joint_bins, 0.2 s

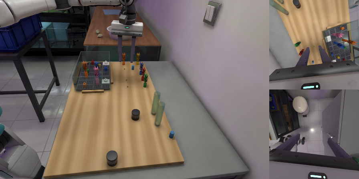R joints -32 126 30 88 121 -85 16, 460 -420 233, 0 0 -100, 0 -100 0, 128. L joints 106 69 -101 83 -84 96 106, 468 473 160, -1 0 -100, -100 -4 1, 42. Torso joints 351. Base. Camera 542 -206 486, -3 81 -59, 100 8 6

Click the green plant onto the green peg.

128 128 128 128 128 128 128 255 118 99 129 87 130 122 116 85 128 128 128 128
